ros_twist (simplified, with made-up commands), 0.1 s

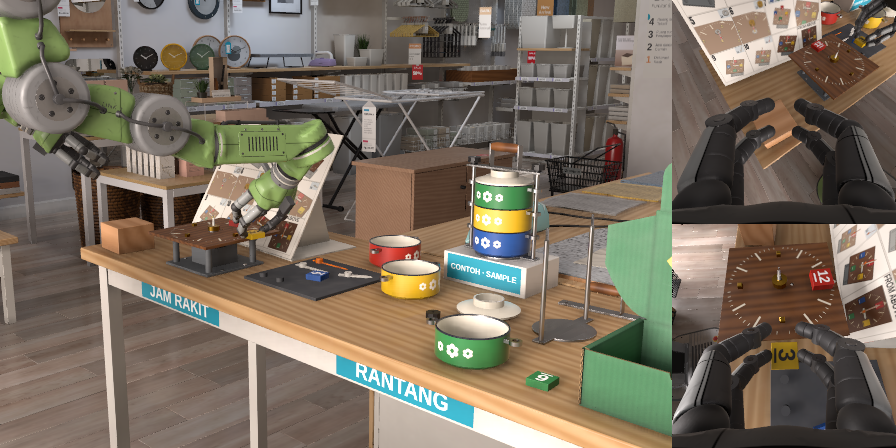R 591 -199 108, 16 69 -71, 97 -23 0, 25, tips 18 -21 147, 18 21 147, -18 23 147, -18 -22 147. L 559 204 197, 53 -58 -62, -74 -67 0, 21, tips 18 18 147, 18 -18 147, -18 -18 147, -18 18 147. Base. Camera -661 -1199 462, 82 52 -22, 54 -84 0

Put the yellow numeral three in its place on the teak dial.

right_twist: {linear: {x: 0.038, y: 0.183, z: 0.048}, angular: {x: 0.03, y: -0.01, z: 0.14}}
right_gripper: {position: 0.026}
right_thumb: {thumb_x: 0.000, thumb_y: 0.000, thumb_z: 0.000}
right_index: {index_x: 0.000, index_y: 0.000, index_z: 0.000}
right_middle: {middle_x: 0.000, middle_y: -0.014, middle_z: -0.004}
right_ring: {ring_x: 0.000, ring_y: 0.000, ring_z: 0.000}
left_twist: {linear: {x: 0.001, y: 0.003, z: -0.001}, angular: {x: 0.00, y: 0.00, z: 0.00}}
left_gripper: {position: 0.021}
left_thumb: {thumb_x: 0.000, thumb_y: 0.000, thumb_z: 0.000}
left_index: {index_x: 0.000, index_y: 0.000, index_z: 0.000}
left_middle: {middle_x: 0.000, middle_y: 0.000, middle_z: 0.000}
left_ring: {ring_x: 0.000, ring_y: 0.000, ring_z: 0.000}
cmd_vel: {linear: {x: 0.000, y: 0.000}, angular: {z: 0.00}}
